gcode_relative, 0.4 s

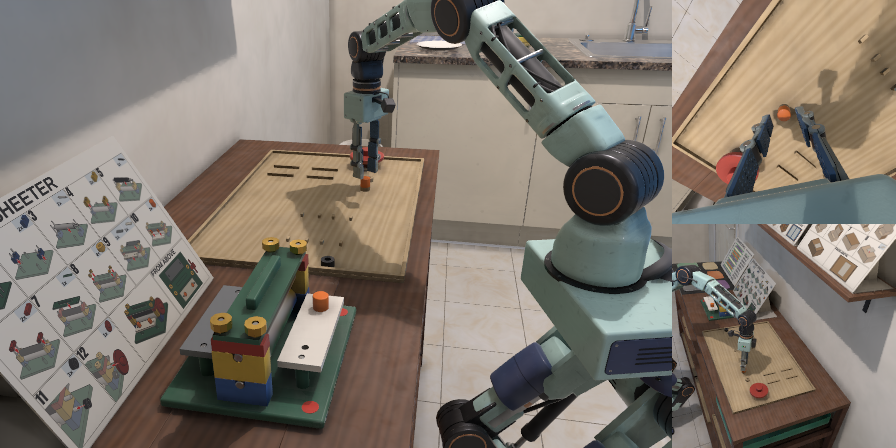R 316 -551 69, 0 -1 -100, 73 69 -1, 42. Base. Camera 503 747 548, -8 -90 -44, -100 9 -1

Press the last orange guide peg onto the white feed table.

G91 G1 X0.5 Y-0.3 Z-22.9
